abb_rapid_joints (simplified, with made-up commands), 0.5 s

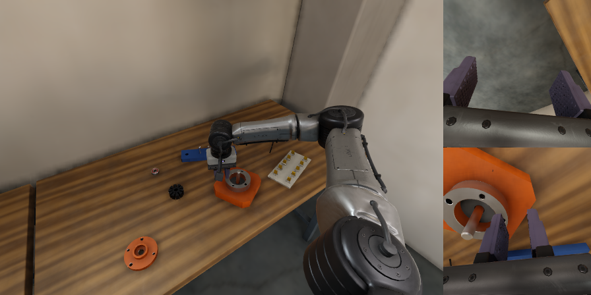R joints 101 101 -114 110 -97 79 -102, 317 -582 957, 0 0 -100, 92 38 0, 27. L joints 101 27 -86 97 101 -98 71, 517 82 1158, 0 0 -100, 0 -100 0, 94. Torso joints 358. Base. Head -75 40. Camera 182 -82 1517, 20 -74 -65, -97 -26 0
T_ROB_R: MoveAbsJ [101.3,101.2,-113.5,110.3,-96.6,79.3,-102.2], v10, fine, tool0;
T_ROB_R: g_MoveTo 27.3;
T_ROB_L: MoveAbsJ [100.6,26.9,-86.0,96.6,100.5,-97.6,70.7], v10, fine, tool0;
T_ROB_L: g_MoveTo 94.0;
Set_torso [358.0];
Set_base [0.0,0.0,0.0];
Set_head [-75.0,40.2];

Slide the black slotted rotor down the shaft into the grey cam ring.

T_ROB_R: MoveAbsJ [95.9,82.2,-115.2,98.8,-92.2,70.6,-80.0], v300, fine, tool0;
T_ROB_R: g_MoveTo 68.5;
